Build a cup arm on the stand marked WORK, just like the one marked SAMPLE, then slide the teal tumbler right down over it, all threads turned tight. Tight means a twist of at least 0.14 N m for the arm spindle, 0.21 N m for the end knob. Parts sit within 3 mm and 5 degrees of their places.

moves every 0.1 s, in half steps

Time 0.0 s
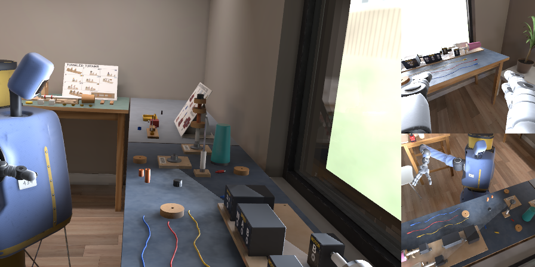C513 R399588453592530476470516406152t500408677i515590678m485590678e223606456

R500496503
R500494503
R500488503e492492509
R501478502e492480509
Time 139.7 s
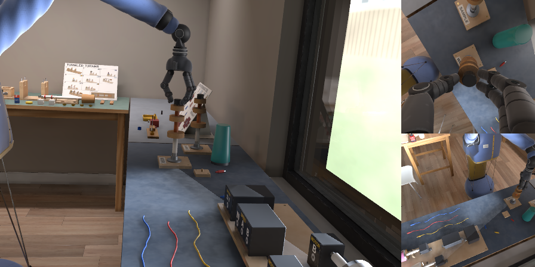C513 R477564676500600500594500466037t500470677i515529678m485529678e381451609

hold
Rt500501500m500498500
Rt500506500i500496501m500494500
hold
Rt500506500i500495500m500494500
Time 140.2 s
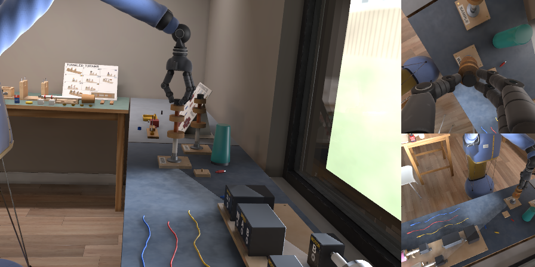C513 R477564676500600500594500466028t500475677i515526679m485524678e381451610

R497498500500502500500t500506500i500494500m500494500
Rt500506500i500494500m500494500
R498498501500506500500t500500499i500494500m500499500
R497498502500524500500t500507497i500495498m500494498
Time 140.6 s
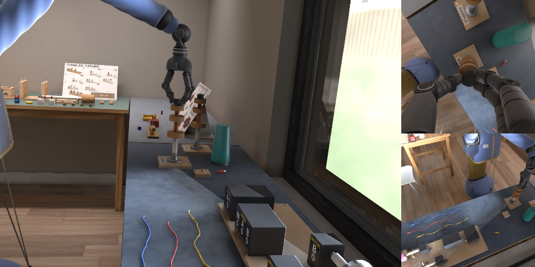C513 R477564676500600500593500462023t500476677i515522679m485522679e381451609

R498498504500550500500t500519492i500487495m500485494
R500498503500578500500t500530486i500480491m500477490
R498498504500600500500t500531485i500478491m500476490
R500496503500612500500i500478491m500476490e546544475
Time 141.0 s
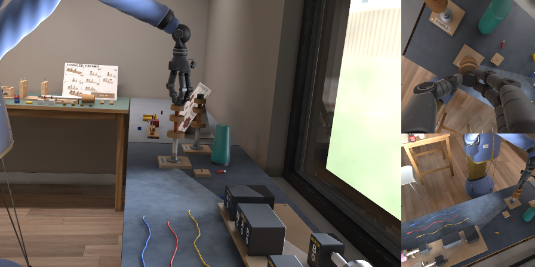C513 R478564676500600500555500416019t500479676i515521678m485520678e386455605

R500496503500614500500
R501496502500614500500
R498496501500612500500
R500496500500610500500
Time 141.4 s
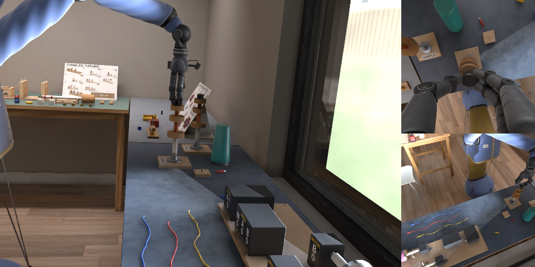C513 R478564676500600500486500401019t500479676i515521678m485520678e394463600

R500496500500610500500
R498496501500610500500
R500496500500608500500
R499496498500606500500
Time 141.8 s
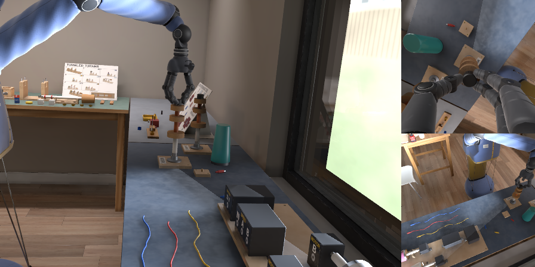C513 R479564676500600500419500441019t500479676i515520678m485520678e400470596

R497496500500604500500e520528497
R497496500500602500500
R497496500500600500500e513522498
R497496500500598500500e508514501
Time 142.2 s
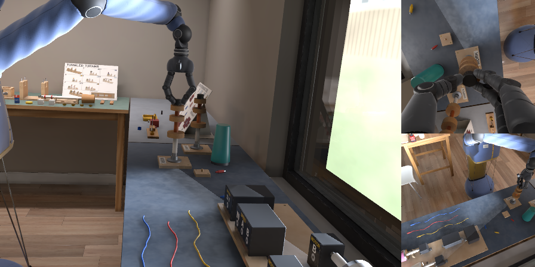C513 R479564675500600500402500520019t500479676i515521678m485520678e403475594

R494496499500600500500e504506502
R494496499500598500500e502504503
R494496499500600500500e502504503
R496496501500598500500e502504503
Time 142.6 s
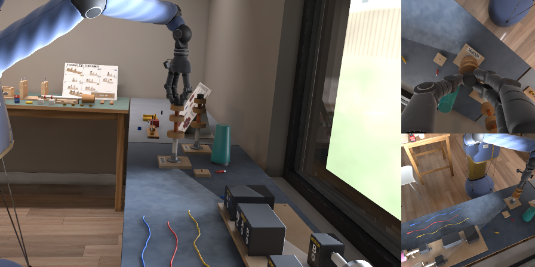C513 R478564675500600500433500574019t500479676i515521678m485520678e403475594

R496496501500598500500e502504503
R496496501500598500500e502504503
R494496502500600500500e502504503
R494496502500598500500e502504503
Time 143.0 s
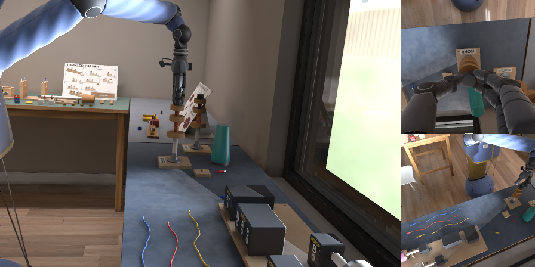C513 R478564675500600500507500600019t500479676i515521678m485520678e403475594

R494496502500600500500e502506503
R495496504500598500500e504506505
R495496504500600500500e504506505
R495496504500598500500e504504505
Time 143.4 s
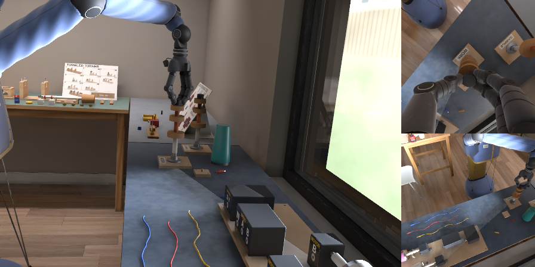C513 R477564675500600500571500570019t500479676i515521678m485520678e403475594

R497496502500598500500e504506505
R498496504500600500500e505506506
R498496504500600500500e503506508
R498496504500594500500e499500508
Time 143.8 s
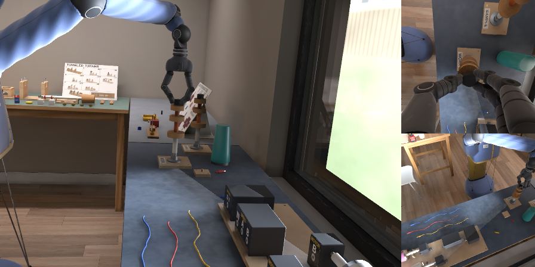C513 R477564675500600500599500515019t500479676i515520678m485520678e403475594

R498496504500582500500e488484514
R497496502500560500500e490484513
R497496502499532498500
hold
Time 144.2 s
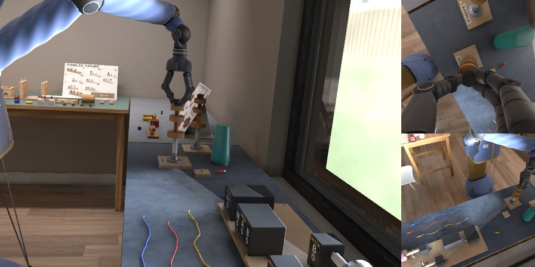C513 R477564676500600500595500470019t500479676i515521678m485520678e401472595

hold
Rt500527488i500480492m500478492
Rt500513496i500491497m500490497e499498506
Rt500499500i500501500m500501500
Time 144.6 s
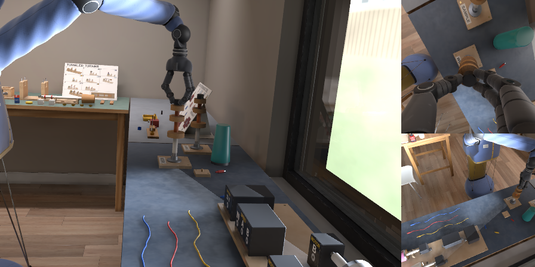C513 R477564676500600500595500470020t500478677i515521678m485521678e401472595

R497496502500494500500t500498500i500502500m500502500e496496508
R498496501500474500500t500497500i500503500m500503500e490488513
R498496501500450500500t500497500i500503500m500503500
R497498500500426500500t500494500i500506500m500506500
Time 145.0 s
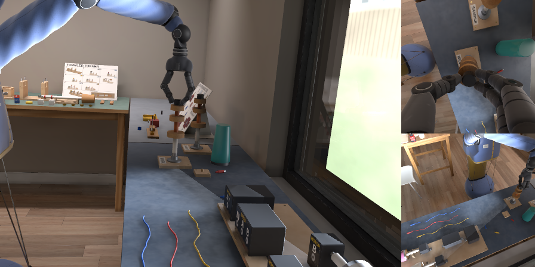C513 R477564676500600500600500495028t500474677i515525678m485524679e398469597

R499498498500406500500
R497498500500396500500
R497498500499394498500
R497496500499392498500e477474520
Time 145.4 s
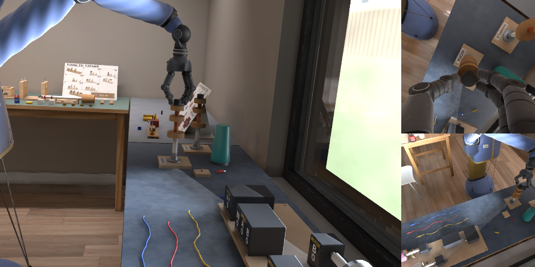C513 R478564675500600500577500564037t500470677i515529678m485529679e395465599

R498496501500392500500
R498496501500390500500e473472528
R500498500500390500500
R498496501499386498500
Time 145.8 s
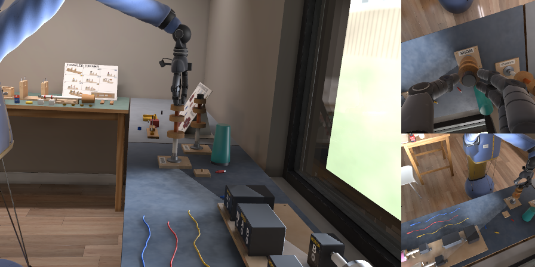C513 R478564675499600500507500600037t500470677i515529678m485529679e388458604

R498496501499386498500e474474529
R500496503500390500500
R498496501500396500500
R498498501500402500500e492496513
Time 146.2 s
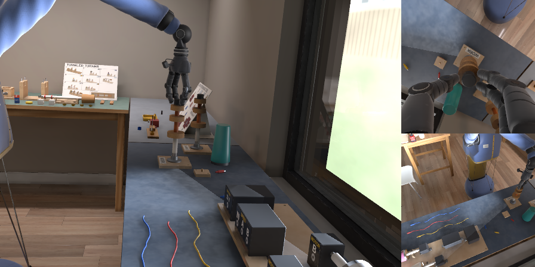C513 R478564675500600500434500575037t500470677i515529678m485529679e382452609

R500498503502402499500e501502504
R500498503502404499500e506506501
R498496504499402498500e507506502
R496496505499400498500e508508504
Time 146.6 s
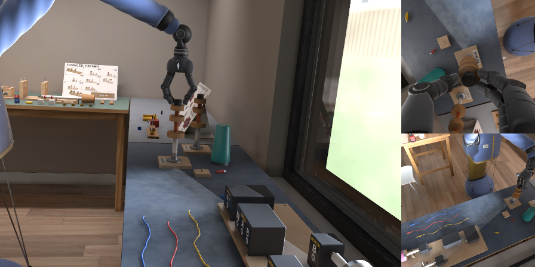C513 R478564675500600500401500513037t500470677i515529678m485529679e382452610

R498498504499402498500e508506504
R497498502500402500500e505506504
R497496502500400500500e505506504
R497498502500402500500e508508504
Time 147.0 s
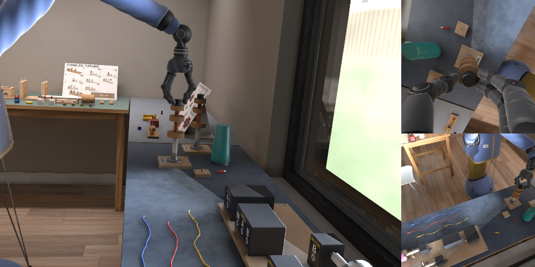C513 R478564676500600500417500445037t500470677i515529678m485529679e382452610

R497498502499402498500e508506504
R495498504499402498500e507506502
R495496504499400498500e505506504
R496496501500402500500e505506504
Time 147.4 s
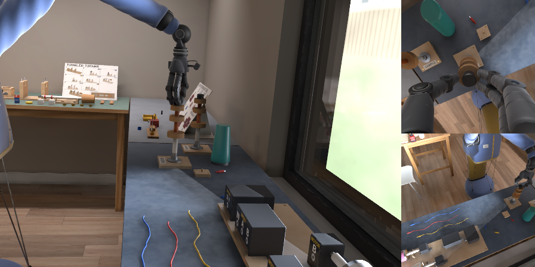C513 R478564676500600500473500404037t500470677i515529678m485529679e382451610

R496496501500402500500e505504504
R496498501500402500500e507506502
R497496502499402498500e508506504
R496498501499402498500e508506504
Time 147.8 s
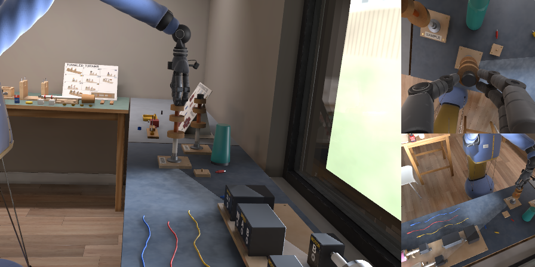C513 R478564676500600500544500410037t500470677i515529678m485529679e381451610

R496496501500402500500e507506502
R496496501498404501500e507506502
R497496500500414500500e508506504
R497498502500432500500e507506502
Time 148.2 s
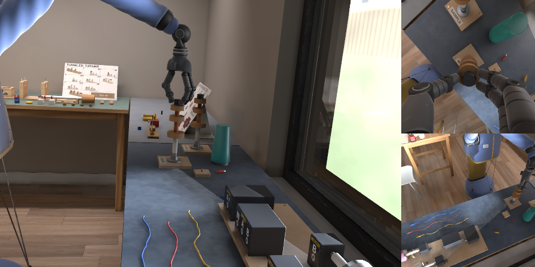C513 R478564676500600500589500455037t500470677i515529678m485529679e381451609

R497498500500460500500
hold
R497496502499498498500
hold
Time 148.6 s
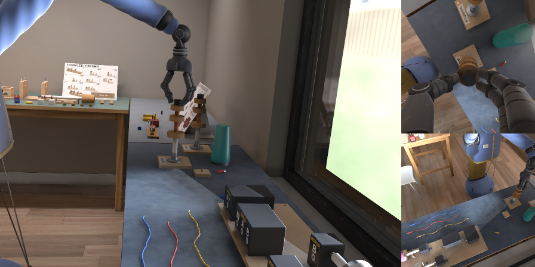C513 R477564676500600500594500466037t500470677i515529678m485529679e381451610

Rt500504500i500496500m500496500
Rt500505500i500495500m500494500
R498498501t500505500i500495500m500494500
Rt500505500i500495500m500494500
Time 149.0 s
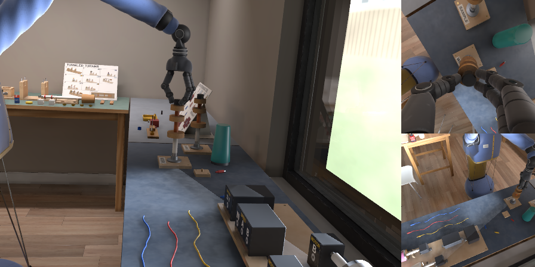C513 R478564676500600500594500466027t500475677i515524678m485523679e381451610

R497498502500502500500t500505500i500495500m500494500
Rt500501500i500495500m500494500
R498498501500504500500t500501499i500499499m500498499
R498498501500522500500t500511496i500492497m500491496
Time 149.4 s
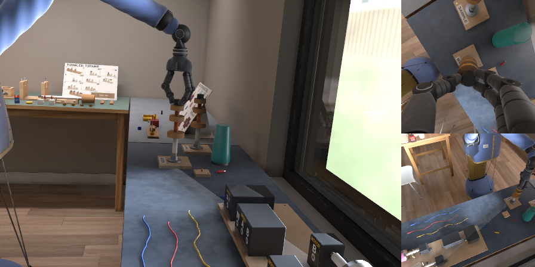C513 R478564676500600500593500463023t500475677i515521678m485521679e381451610

R497498502500546500500t500523491i500484494m500483493
R497496502500576500500t500532485i500477491m500475490
R498496504500600500500m500476490e542540476
R500496503500612500500m500476490
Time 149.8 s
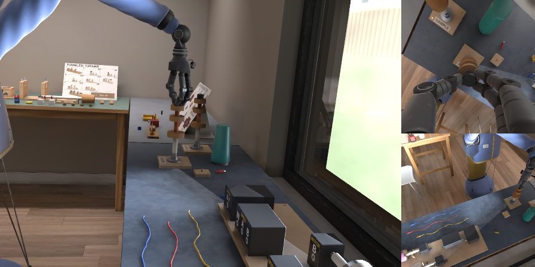C513 R478564676500600500556500417019t500478676i515520678m485520678e386455606

R500496503500614500500
R500496503500612500500
R500496503500608500500
R500496503500608500500
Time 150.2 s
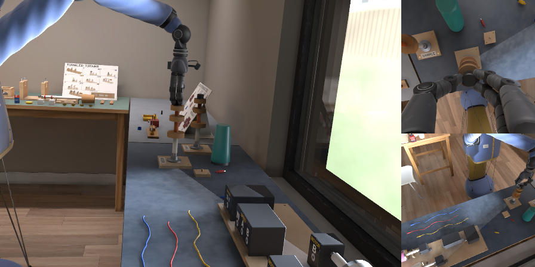C513 R478564676500600500479500402019t500478676i515520678m485519678e393463600

R498496501500610500500
R498496501502608499500
R498496501502608499500
R500496500500608500500
